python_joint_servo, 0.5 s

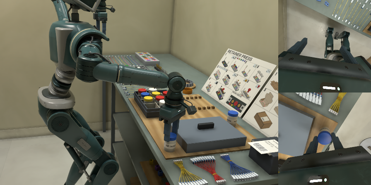R joints 88 111 -96 90 -89 83 41, 231 -648 69, 0 0 -100, -88 -47 0, 44. L joints 13 128 26 131 -36 90 -134, 240 258 325, 0 0 -100, 0 -100 0, 110. Torso joints 341. Base. Camera -271 -1431 566, 40 85 -34, 91 -41 4
right.servo_j([1.544, 1.930, -1.678, 1.576, -1.562, 1.440, 0.724])
right.gripper.move(0.044)
left.servo_j([0.223, 2.240, 0.456, 2.288, -0.630, 1.576, -2.336])
left.gripper.move(0.110)
torso.move(0.341)
base.move(0.000, 0.000, 0.000)

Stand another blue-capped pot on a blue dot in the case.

right.servo_j([1.581, 1.944, -1.598, 1.618, -1.576, 1.553, 0.752])
right.gripper.move(0.039)
left.servo_j([0.223, 2.238, 0.454, 2.290, -0.632, 1.575, -2.335])
